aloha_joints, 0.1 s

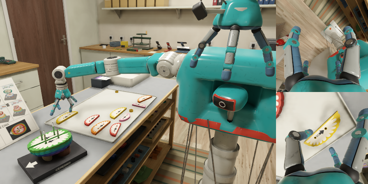R joints -19 80 17 41 -94 82 -150, 133 -840 62, -1 -1 -100, 5 -100 1, 65, tips 0 -39 123, 96 0 108, 0 39 123, -96 0 108. L joints 123 19 -62 55 -68 114 -20, 417 -18 457, 0 0 -100, 0 -100 0, 126, tips 0 73 123, 73 0 123, 0 -73 123, -73 0 123. Torso joints 415. Base. Camera 865 -6 550, -84 -42 -35, -45 89 1
[2.153, 0.340, -1.089, 0.960, -1.194, 1.988, -0.344, 1.00, 0.000, 0.073, 0.123, 0.073, 0.000, 0.123, 0.000, -0.073, 0.123, -0.073, 0.000, 0.123, -0.324, 1.401, 0.300, 0.719, -1.635, 1.436, -2.619, 0.51, 0.000, -0.039, 0.123, 0.096, 0.000, 0.108, 0.000, 0.039, 0.123, -0.096, 0.000, 0.108, 0.415, 0.000, 0.000, 0.000]

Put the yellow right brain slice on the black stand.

[2.153, 0.341, -1.088, 0.962, -1.193, 1.988, -0.343, 1.00, 0.000, 0.073, 0.123, 0.073, 0.000, 0.123, 0.000, -0.073, 0.123, -0.073, 0.000, 0.123, -0.208, 1.367, 0.219, 0.614, -1.673, 1.406, -2.658, 0.51, 0.000, -0.039, 0.123, 0.096, 0.000, 0.109, 0.000, 0.039, 0.123, -0.096, 0.000, 0.108, 0.415, 0.000, 0.000, 0.000]
